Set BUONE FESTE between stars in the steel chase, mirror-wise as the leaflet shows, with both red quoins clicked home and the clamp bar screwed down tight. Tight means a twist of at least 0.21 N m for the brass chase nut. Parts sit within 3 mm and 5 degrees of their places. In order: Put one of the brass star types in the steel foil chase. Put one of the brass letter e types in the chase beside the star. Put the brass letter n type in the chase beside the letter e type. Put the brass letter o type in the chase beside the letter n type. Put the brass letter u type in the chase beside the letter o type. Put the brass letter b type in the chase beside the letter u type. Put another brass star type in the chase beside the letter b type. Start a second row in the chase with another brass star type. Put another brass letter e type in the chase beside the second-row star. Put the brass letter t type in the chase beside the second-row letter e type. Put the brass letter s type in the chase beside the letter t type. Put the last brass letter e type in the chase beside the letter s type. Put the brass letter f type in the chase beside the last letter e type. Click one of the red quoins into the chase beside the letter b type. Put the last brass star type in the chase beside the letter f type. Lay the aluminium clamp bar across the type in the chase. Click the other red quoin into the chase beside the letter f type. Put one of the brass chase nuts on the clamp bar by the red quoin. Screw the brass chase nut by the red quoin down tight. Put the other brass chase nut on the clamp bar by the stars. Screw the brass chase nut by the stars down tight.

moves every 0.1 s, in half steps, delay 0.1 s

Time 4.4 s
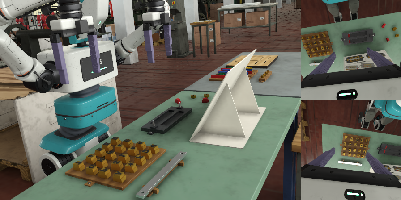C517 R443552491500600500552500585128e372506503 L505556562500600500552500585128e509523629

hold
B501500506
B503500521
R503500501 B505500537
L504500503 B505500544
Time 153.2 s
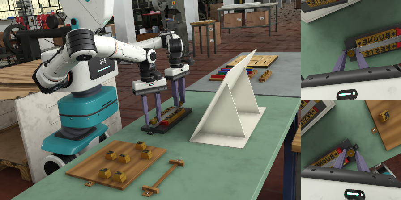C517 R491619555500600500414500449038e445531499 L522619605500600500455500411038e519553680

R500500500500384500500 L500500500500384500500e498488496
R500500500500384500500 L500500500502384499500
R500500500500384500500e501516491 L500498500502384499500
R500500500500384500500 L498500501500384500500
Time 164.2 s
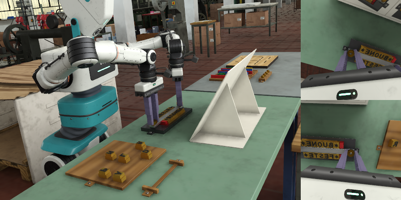C517 R491619555500600501425501434027e445532499 L522619605500600500472500404027e519553680

R500500500500610500500e499472518 L500502500500610500500
R500500500500610500500 L500502500500610500500
R500500500500602500514 L500500500500602500514e500500500
R500500500500562500511 L500500500500562500511
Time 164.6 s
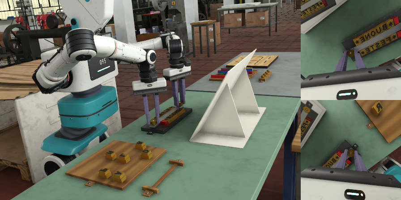C517 R491619555501600500401501511027e444527502 L522620605500600500410500456027e519554680

L500500500500518500500
R500500500500490500500 L500500500500490500500
R500500500500470500500 L500500500500470500500
R500500500500436500500 L500500500500436500500
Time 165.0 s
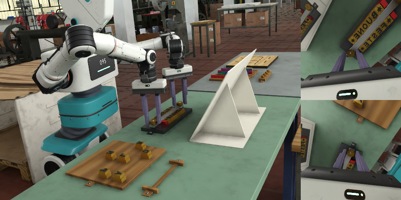C517 R491619555501600500402500522038e444527502 L522620605500600500406500466039e519554680

R500500500500404500500 L500500500500406500500
R500500500500392500500 L500500500500394500500e499492498
R500500500500390500500 L500500500500392500500
R500500500500390500500 L500500500500392500500
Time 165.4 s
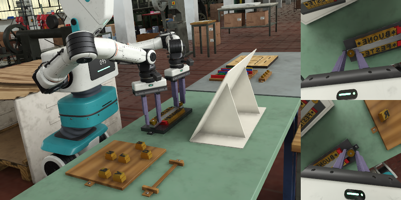C517 R491619555500600500412500453038e445532499 L522620605500600500450500413038e519553680

R500502500500392500500e504516494 L500500500500392500500e497490497
R500502500500392500500 L500500500500392500500
R500500500500390500500 L500500500500392500500
R500500500500390500500 L500500500500392500500e498488496
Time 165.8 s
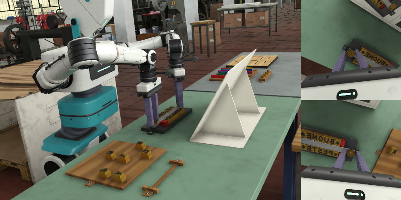C517 R491619555500600500466500406038e445535498 L522620605500600500520500402038e519552680

R500500500500390500500 L500500500500390500500
R500500500500390500500 L500500500500390500500
R502500499500390500500e503514497 L500500500500392500500
R502500499500390500500 L500500500500392500500
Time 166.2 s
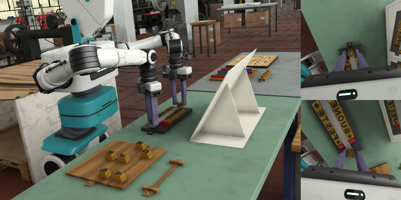C517 R491619555500600500548500413038e446540496 L522620605500600500587500450038e519551680

R500500500500390500500 L498500501501392502500e498488496
R498500501500390500500 L500500500501392502500
R500500500500390500500 L502500499500392500500
R500500500501390502500e501510497 L500500500500392500500
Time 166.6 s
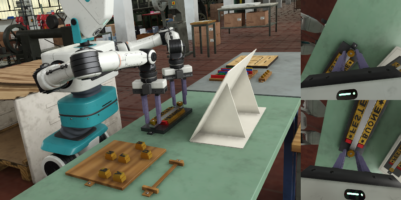C517 R491619555500600500598500478038e447544495 L522620605500600500595500530038e518549680

R500500500501398502500 L500500500500392500500e497488499
R500500500500438500500 L500500500500392500500
R500500500500480500500 L500500500500392500500
L500500500500392500500e497486499
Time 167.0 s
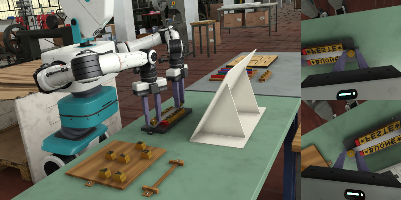C517 R491619555500600500589500546038e447546495 L522620605500600500532500595038e518547680

R500500500500500500480 L498500501500398500480
L500500500500436500500
hold
hold
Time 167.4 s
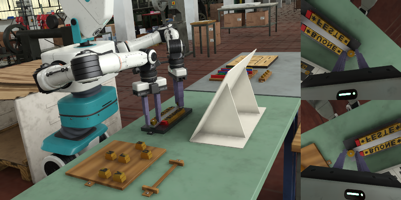C517 R491619555500600500588500547038e447546495 L522620605500600500475500597030e518545679

hold
hold
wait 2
L500500500500548500500
R500500500500508500500 L500500500500598500500
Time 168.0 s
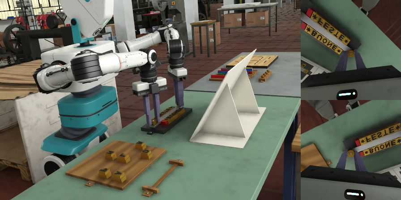C517 R491619555500600500588500547027e447546495 L522620605500600500474500597027e518545679

R500500500500548500500 L500500500500614500500e502508504
R500500500500590500500 L500500500500614500500
R500500500500608500500 L500500500500614500500
R500500500500612500500 L500500500500614500500e501508502
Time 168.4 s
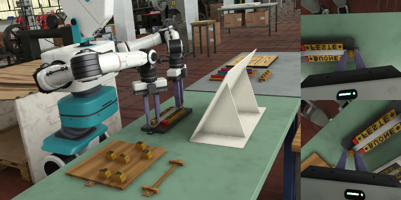C517 R491619555500600500600500502027e447544495 L522620605500600500561500580027e518548680

R500502500500612500500e498480505 L500500500500614500500
R500502500500612500500 L500500500501614502500
R500502500500612500500 L500500500501614502500
R500500500500610500500 L500500500500614500500e501508497
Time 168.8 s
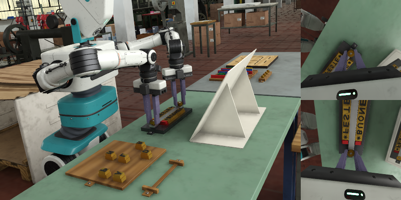C517 R491619555500600501574501433027e446541496 L522620605500600500599500515027e519549680

R500500500500610500500 L500500500500614500500
R500500500500612500500e499480509 L500500500500614500500
R500502500500612500500 L500500500500614500500
R500502500500612500500 L500500500500614500500e501504497
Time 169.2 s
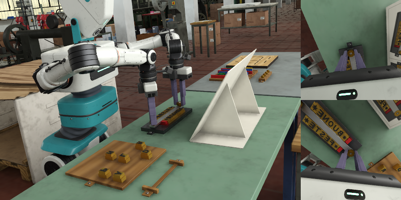C517 R491619555500600501498501400027e446537497 L522620605500600500575500434027e519551680

R500502500500612500500 L500500500500614500500
R500502500500604500500e498478512 L500500500500606500500
R500502500500564500500 L500500500500566500500
R500502500500524500500 L500500500500526500500
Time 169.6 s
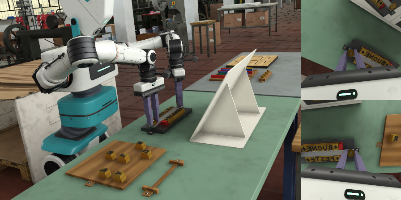C517 R491619555501600500422501437027e445532499 L522620605500600500496500400027e519553680

hold
hold
R500500500500504500517 L498500501500504500517
hold
hold
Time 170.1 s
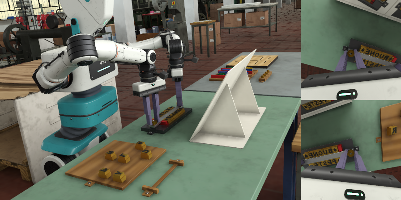C517 R491619555501600500420501440027e445532499 L522620605500600500491500400027e519553680

hold
hold
hold
R500496500 L502496499
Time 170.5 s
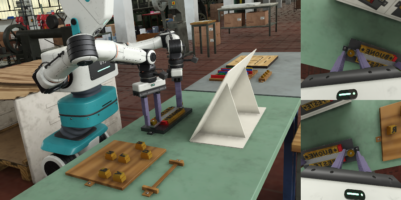C517 R491620555501600500419501442044e445532499 L522620605500600500490500401044e519553680

R500476500 L500478500
R498454496 L501454502
R488432481 L512432519e490466513
R475422461 L524422538
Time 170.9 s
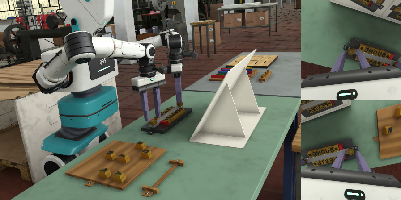C517 R491612554501600500419501442044e443530499 L523613606500600499490500401044e519551681

R463436442 L535436559
R458458431 L542458569
R465474441 L537474558
R475484461 L525484539
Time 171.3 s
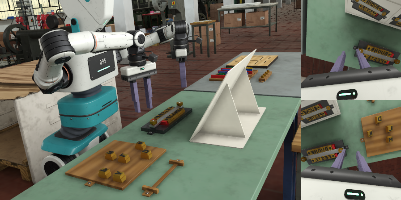C517 R483600541501600501419501442044e429527490 L531600619500600499490499401044e515547690

R487494479 L513492521
hold
L500500500
hold
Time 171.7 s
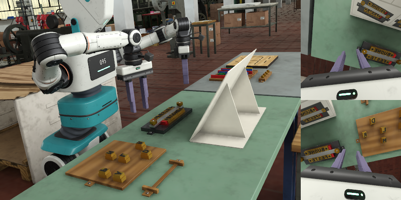C517 R480598537501600500419501441044e424528487 L533599622500600499490499401044e513547693

hold
hold
hold
hold
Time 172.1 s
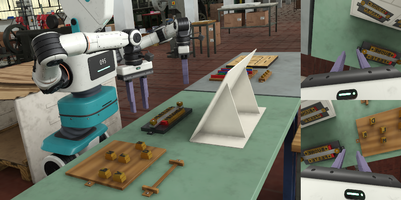C517 R480598537501600500419501442044e424528487 L533599622500600500490500401044e513547693

hold
hold
hold
hold
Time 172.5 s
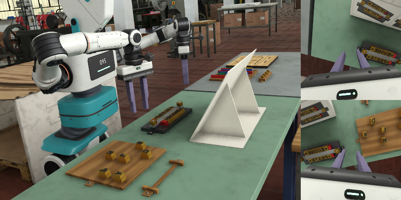C517 R480598537501600500419501442044e424528487 L533599622500600500490500401044e513547693

done
